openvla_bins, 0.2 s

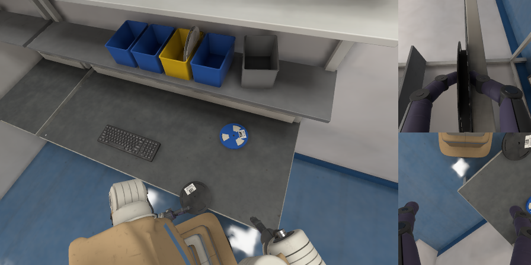R 184 310 511, 12 46 88, -38 -80 47, 126, tips 0 -74 146, 0 74 147. L -47 414 1037, 94 -33 5, 11 46 88, 7, tips 0 11 145, 0 -12 146. Camera 1105, -12 -46 -88

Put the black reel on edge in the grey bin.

128 128 128 128 128 128 255 128 128 128 128 128 128 127 119 117 128 128 128 0 128 128 128 128 128 128
